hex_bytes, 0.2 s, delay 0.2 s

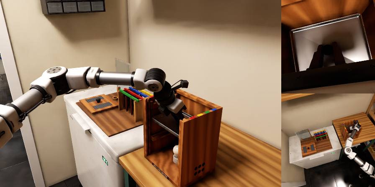R 145 439 789, 46 84 28, 54 -2 -84, 23. Base. Camera 1504, -1 38 93, 100 3 0

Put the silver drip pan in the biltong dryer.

7867FC8FC800800800FF6800800800
